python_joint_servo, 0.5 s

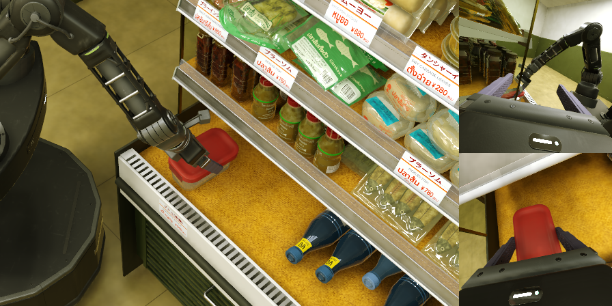R joints -45 48 -50 114 87 37 73, 572 -53 76, 38 44 -81, 66 -74 -10, 97. L joints -86 -45 -97 105 19 76 80, 440 220 335, 11 -99 -11, -99 -11 5, 110. Torso joints 312. Camera 568 -1169 1392, 4 65 -76, 100 3 8
right.servo_j([-0.781, 0.831, -0.881, 1.981, 1.520, 0.652, 1.269])
right.gripper.move(0.097)
left.servo_j([-1.498, -0.794, -1.694, 1.826, 0.327, 1.323, 1.400])
left.gripper.move(0.110)
torso.move(0.312)

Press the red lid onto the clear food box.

right.servo_j([-0.816, 0.822, -0.870, 2.018, 1.562, 0.597, 1.225])
right.gripper.move(0.091)
